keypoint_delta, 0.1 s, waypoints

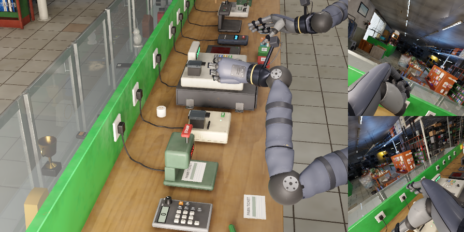R 294 614 1689, -86 48 -16, -28 -20 94, 96, tips 15 -12 123, 21 106 124, 4 106 125, -13 107 122, -28 104 102. L 123 607 1414, -38 27 88, 91 28 31, 0, tips 22 -44 81, 17 -47 124, 6 -43 74, -10 -40 66, -22 -38 60. Camera 1143, -1 49 87, 100 1 0

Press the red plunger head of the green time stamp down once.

R500499500501501499501501499 L477539538506545481506539487t500500500i500500500m500500500r500500501l500500500
